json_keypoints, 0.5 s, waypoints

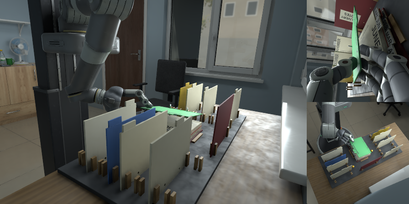R 394 52 105, 81 54 -21, -7 -27 -96, 0, tips 0 -11 175, 30 9 178, 0 9 177, -30 9 178. Base. Camera 827 -574 342, -52 81 -27, 84 55 4
{"arm": {"points": [296.7, -12.4, 130.3, 395.0, 55.2, 114.3, 393.6, 49.7, 95.1], "thumb": [0.0, -11.0, 175.0], "index": [30.3, 9.2, 177.5], "middle": [0.0, 9.1, 177.1], "ring": [-30.3, 8.6, 178.0]}, "base": [0.0, 0.0, 0.000]}

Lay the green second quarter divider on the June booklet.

{"arm": {"points": [297.0, -10.8, 127.7, 395.4, 56.1, 109.1, 393.9, 50.0, 90.1], "thumb": [0.0, 1.8, 169.3], "index": [30.3, 0.9, 173.9], "middle": [0.0, 2.9, 174.4], "ring": [-30.3, 0.5, 174.4]}}
